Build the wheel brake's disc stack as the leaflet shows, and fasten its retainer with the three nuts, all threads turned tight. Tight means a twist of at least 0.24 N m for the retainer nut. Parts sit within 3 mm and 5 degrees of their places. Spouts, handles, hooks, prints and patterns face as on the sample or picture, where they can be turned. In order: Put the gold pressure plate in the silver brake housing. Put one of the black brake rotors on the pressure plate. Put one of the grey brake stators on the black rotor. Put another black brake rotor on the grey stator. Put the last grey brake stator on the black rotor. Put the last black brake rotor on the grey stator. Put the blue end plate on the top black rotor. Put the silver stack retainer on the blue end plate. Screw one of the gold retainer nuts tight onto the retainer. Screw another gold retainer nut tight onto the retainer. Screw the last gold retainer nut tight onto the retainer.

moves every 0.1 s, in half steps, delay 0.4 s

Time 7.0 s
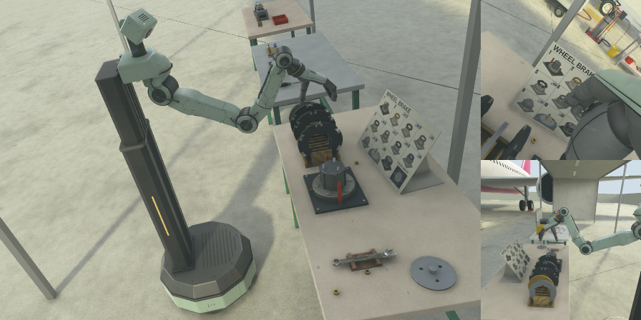C534 R551701640500600500599500512115t519487648i527625649m505626650r484626645e472713641

hold
R500496500
R500490500e500490500
R500480500e500480500
R500472500e499472502
R499462502e500464500
R499454502e503456500
R500450500e503454500
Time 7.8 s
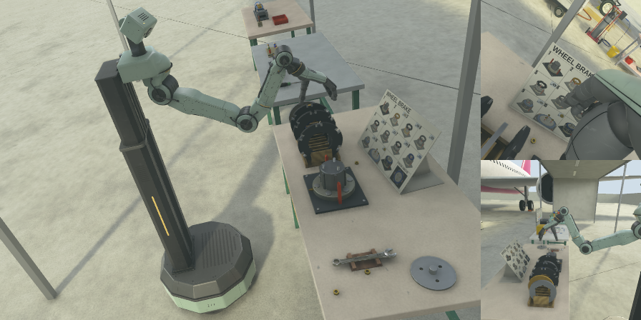C534 R551698640500600500599500512115t519487648i527625649m505626650r484626645e472711641

R500456500e501456498
R500458500e500458500
R500458500e500458500
R500458500e500458500
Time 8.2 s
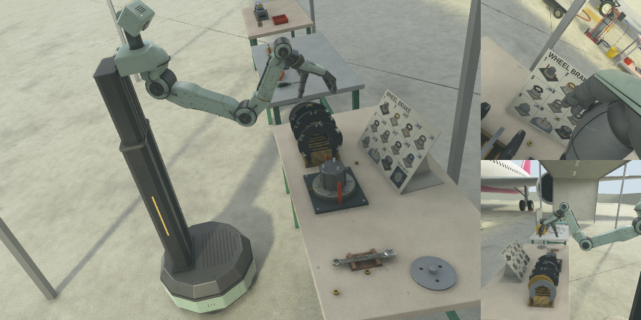C534 R551689640500600500599500512115t519487648i527625649m505626650r484626645e473701641

R500458500e500458500
R500460500e500460500
R500460500e500460500
R500462500e500462500
